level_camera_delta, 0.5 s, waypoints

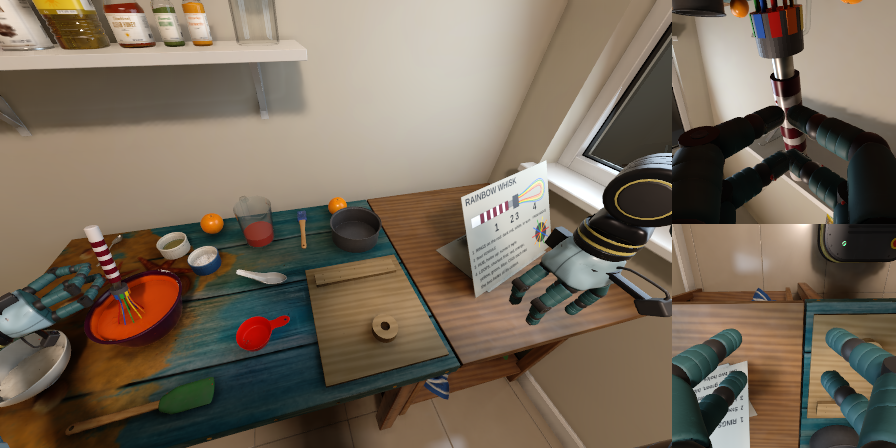R 346 368 233, 0 100 0, -97 0 -23, 59, tips 19 -38 131, 19 38 131, -19 37 131, -19 -38 131. L -505 415 328, 52 0 85, -85 0 52, 1, tips 19 10 129, 19 -7 128, -19 -1 124, -19 7 128. Base. Camera 1389, 0 64 76, 100 0 0

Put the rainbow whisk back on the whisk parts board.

R502501501500500500501t500500500i500500500m500500500r500500500 L538500545500500500512t500505502i500492503m500487507r500508503 B500500500
